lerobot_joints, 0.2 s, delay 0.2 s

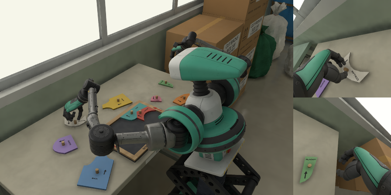R joints 125 94 -84 118 -105 85 -138, 482 -431 127, 0 0 -100, 94 -35 0, 23, tips 15 28 125, 23 65 125, 6 66 126, -10 40 66, -22 39 59. L joints 107 53 -83 96 55 -92 80, 637 292 43, 0 0 -100, -77 -64 0, 20, tips 15 -29 124, 24 -64 125, 7 -64 125, -10 -40 66, -21 -39 60. Torso joints 133. Base. Camera -286 948 891, 49 -68 -55, -81 -59 1
{"right_j1.pos": 124.7, "right_j2.pos": 94.3, "right_j3.pos": -83.7, "right_j4.pos": 118.0, "right_j5.pos": -104.6, "right_j6.pos": 85.3, "right_j7.pos": -138.1, "right_grip.pos": 24, "right_thumb_x.pos": 15.0, "right_thumb_y.pos": 27.8, "right_thumb_z.pos": 124.6, "right_index_x.pos": 23.4, "right_index_y.pos": 65.2, "right_index_z.pos": 125.4, "right_middle_x.pos": 6.3, "right_middle_y.pos": 65.6, "right_middle_z.pos": 125.6, "right_ring_x.pos": -9.7, "right_ring_y.pos": 40.5, "right_ring_z.pos": 65.9, "right_little_x.pos": -21.6, "right_little_y.pos": 38.6, "right_little_z.pos": 59.2, "left_j1.pos": 107.5, "left_j2.pos": 52.9, "left_j3.pos": -83.4, "left_j4.pos": 95.7, "left_j5.pos": 54.8, "left_j6.pos": -91.6, "left_j7.pos": 79.6, "left_grip.pos": 21, "left_thumb_x.pos": 15.4, "left_thumb_y.pos": -29.2, "left_thumb_z.pos": 124.1, "left_index_x.pos": 23.8, "left_index_y.pos": -64.1, "left_index_z.pos": 125.1, "left_middle_x.pos": 6.6, "left_middle_y.pos": -64.3, "left_middle_z.pos": 125.0, "left_ring_x.pos": -10.1, "left_ring_y.pos": -40.4, "left_ring_z.pos": 66.2, "left_little_x.pos": -21.0, "left_little_y.pos": -38.7, "left_little_z.pos": 59.9, "t1.pos": 133.1, "forward.pos": 0.0, "left.pos": 0.0, "turn_left.pos": 0.0}

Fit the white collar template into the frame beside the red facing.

{"right_j1.pos": 124.7, "right_j2.pos": 94.3, "right_j3.pos": -83.7, "right_j4.pos": 118.0, "right_j5.pos": -104.6, "right_j6.pos": 85.3, "right_j7.pos": -138.1, "right_grip.pos": 24, "right_thumb_x.pos": 14.9, "right_thumb_y.pos": 27.9, "right_thumb_z.pos": 124.6, "right_index_x.pos": 23.3, "right_index_y.pos": 65.2, "right_index_z.pos": 125.4, "right_middle_x.pos": 6.3, "right_middle_y.pos": 65.8, "right_middle_z.pos": 125.6, "right_ring_x.pos": -9.8, "right_ring_y.pos": 40.7, "right_ring_z.pos": 65.2, "right_little_x.pos": -21.1, "right_little_y.pos": 39.3, "right_little_z.pos": 59.0, "left_j1.pos": 105.8, "left_j2.pos": 53.1, "left_j3.pos": -83.8, "left_j4.pos": 96.0, "left_j5.pos": 53.6, "left_j6.pos": -90.2, "left_j7.pos": 80.5, "left_grip.pos": 8, "left_thumb_x.pos": 15.4, "left_thumb_y.pos": -34.1, "left_thumb_z.pos": 124.1, "left_index_x.pos": 23.8, "left_index_y.pos": -57.4, "left_index_z.pos": 125.1, "left_middle_x.pos": 6.6, "left_middle_y.pos": -55.8, "left_middle_z.pos": 125.1, "left_ring_x.pos": -10.2, "left_ring_y.pos": -40.5, "left_ring_z.pos": 66.1, "left_little_x.pos": -20.7, "left_little_y.pos": -38.6, "left_little_z.pos": 59.9, "t1.pos": 133.1, "forward.pos": -0.1, "left.pos": 0.0, "turn_left.pos": 0.0}
